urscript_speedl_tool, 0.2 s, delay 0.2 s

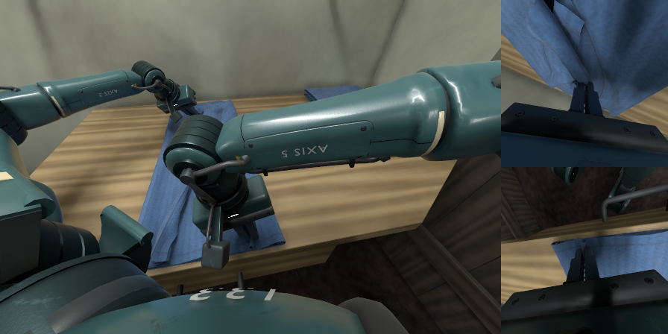R -1 327 177, 26 96 5, -94 27 -19, 4. L -206 310 632, 25 76 59, -96 29 3, 4. Base. Head 30 42. Camera 1129, 0 67 74, 100 0 0

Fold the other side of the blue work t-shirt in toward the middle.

speedl(in_tool([0.000, 0.023, 0.002, -0.11, 0.00, 0.00]), a=5) # right
rq_move(255) # right
speedl(in_tool([-0.002, 0.033, -0.005, 0.00, 0.00, 0.00]), a=5) # left
rq_move(242) # left
set_base([0.000, 0.000, 0.00])
set_head([0.00, 0.00])
